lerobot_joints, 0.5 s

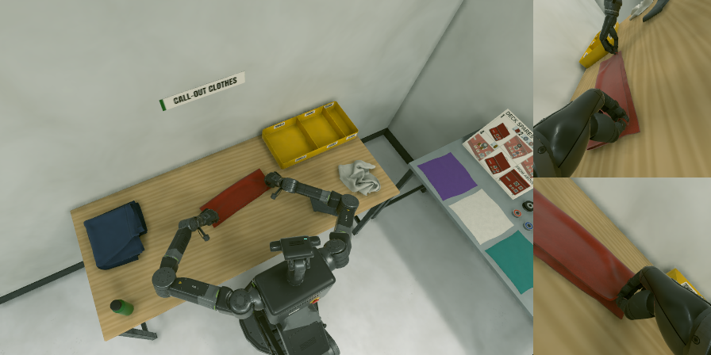R joints 57 47 -63 98 40 -51 37, 580 -198 27, 16 5 -99, 94 29 17, 0, tips 16 48 121, 17 57 125, 4 55 125, -13 51 122, -27 53 109. L joints 87 51 -104 90 122 -36 -53, 513 168 26, 5 -13 -99, -34 93 -14, 0, tips 12 -49 120, 20 -55 125, 4 -56 126, -13 -49 121, -28 -51 110. Torso joints 260. Base. Camera -142 262 1736, 40 -24 -88, -46 -89 4
{"right_j1.pos": 57.1, "right_j2.pos": 47.2, "right_j3.pos": -63.2, "right_j4.pos": 97.8, "right_j5.pos": 40.1, "right_j6.pos": -50.8, "right_j7.pos": 36.7, "right_grip.pos": 0, "right_thumb_x.pos": 15.8, "right_thumb_y.pos": 47.8, "right_thumb_z.pos": 121.2, "right_index_x.pos": 16.7, "right_index_y.pos": 56.8, "right_index_z.pos": 125.0, "right_middle_x.pos": 4.0, "right_middle_y.pos": 54.8, "right_middle_z.pos": 124.6, "right_ring_x.pos": -12.6, "right_ring_y.pos": 51.4, "right_ring_z.pos": 121.9, "right_little_x.pos": -27.2, "right_little_y.pos": 53.0, "right_little_z.pos": 109.2, "left_j1.pos": 87.4, "left_j2.pos": 50.6, "left_j3.pos": -104.2, "left_j4.pos": 89.7, "left_j5.pos": 122.3, "left_j6.pos": -35.6, "left_j7.pos": -53.3, "left_grip.pos": 0, "left_thumb_x.pos": 12.0, "left_thumb_y.pos": -49.0, "left_thumb_z.pos": 120.2, "left_index_x.pos": 20.3, "left_index_y.pos": -54.8, "left_index_z.pos": 124.9, "left_middle_x.pos": 4.0, "left_middle_y.pos": -55.5, "left_middle_z.pos": 125.9, "left_ring_x.pos": -12.8, "left_ring_y.pos": -49.4, "left_ring_z.pos": 121.3, "left_little_x.pos": -28.0, "left_little_y.pos": -51.1, "left_little_z.pos": 109.6, "t1.pos": 259.9, "forward.pos": 0.0, "left.pos": 0.0, "turn_left.pos": 0.0}

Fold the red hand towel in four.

{"right_j1.pos": 56.6, "right_j2.pos": 48.0, "right_j3.pos": -63.0, "right_j4.pos": 99.1, "right_j5.pos": 39.9, "right_j6.pos": -51.0, "right_j7.pos": 37.1, "right_grip.pos": 0, "right_thumb_x.pos": 20.1, "right_thumb_y.pos": 76.0, "right_thumb_z.pos": 104.0, "right_index_x.pos": 19.6, "right_index_y.pos": 37.1, "right_index_z.pos": 115.8, "right_middle_x.pos": 4.2, "right_middle_y.pos": 45.4, "right_middle_z.pos": 119.9, "right_ring_x.pos": -12.6, "right_ring_y.pos": 51.4, "right_ring_z.pos": 121.9, "right_little_x.pos": -27.3, "right_little_y.pos": 52.9, "right_little_z.pos": 109.2, "left_j1.pos": 87.7, "left_j2.pos": 51.4, "left_j3.pos": -104.7, "left_j4.pos": 91.4, "left_j5.pos": 121.3, "left_j6.pos": -34.9, "left_j7.pos": -52.0, "left_grip.pos": 0, "left_thumb_x.pos": 20.2, "left_thumb_y.pos": -75.7, "left_thumb_z.pos": 103.9, "left_index_x.pos": 19.7, "left_index_y.pos": -35.0, "left_index_z.pos": 114.9, "left_middle_x.pos": 5.0, "left_middle_y.pos": -43.5, "left_middle_z.pos": 119.5, "left_ring_x.pos": -12.7, "left_ring_y.pos": -49.5, "left_ring_z.pos": 121.6, "left_little_x.pos": -28.0, "left_little_y.pos": -51.0, "left_little_z.pos": 109.6, "t1.pos": 259.9, "forward.pos": 0.1, "left.pos": 0.1, "turn_left.pos": 0.0}
